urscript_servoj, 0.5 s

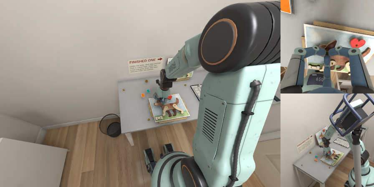R joints 4 19 121 1 31 107, 383 -30 53, 0 0 -100, -37 -93 0, 9, tips 0 -13 133, 11 6 132, -11 6 133. Torso joints 228. Base. Camera 46 195 665, 57 -12 -81, -21 -98 0
servoj([0.0733, 0.3250, 2.1117, 0.0213, 0.5399, 1.8640])
rq_move(239)
set_thumb([0.000, -0.013, 0.133])
set_index([0.011, 0.006, 0.132])
set_middle([-0.011, 0.006, 0.133])
set_torso([0.228])
set_base([0.000, 0.000, 0.0000])

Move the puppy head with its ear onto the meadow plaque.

servoj([0.0728, 0.3270, 2.1198, 0.0200, 0.5203, 1.8393])
rq_move(255)
set_thumb([0.000, -0.010, 0.131])
set_index([0.008, 0.005, 0.130])
set_middle([-0.008, 0.003, 0.130])
set_base([0.000, 0.000, 0.0001])
